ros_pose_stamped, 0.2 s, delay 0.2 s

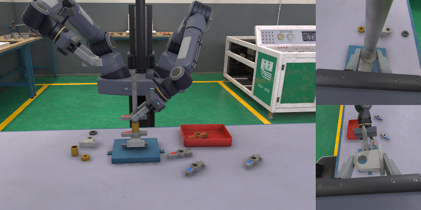R 586 -167 375, -2 77 -64, 100 3 0, 60. L 570 -28 158, 2 -77 -64, -100 -3 0, 33. Base. Camera 1557 -2 548, -94 6 -33, 6 100 0
right_pose: {position: {x: 0.5858, y: -0.1670, z: 0.3746}, orientation: {x: -0.633, y: -0.648, z: -0.294, w: 0.304}}
right_gripper: {position: 0.0604}
left_pose: {position: {x: 0.5700, y: -0.0276, z: 0.1580}, orientation: {x: 0.649, y: -0.632, z: 0.303, w: 0.294}}
left_gripper: {position: 0.0334}
base: {forward: 0.0000, left: 0.0000, turn_left: 0.000}

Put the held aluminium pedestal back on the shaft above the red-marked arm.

right_pose: {position: {x: 0.5856, y: -0.1671, z: 0.3751}, orientation: {x: -0.633, y: -0.649, z: -0.294, w: 0.304}}
right_gripper: {position: 0.0505}
left_pose: {position: {x: 0.5700, y: -0.0273, z: 0.1479}, orientation: {x: 0.649, y: -0.633, z: 0.303, w: 0.294}}
left_gripper: {position: 0.0003}
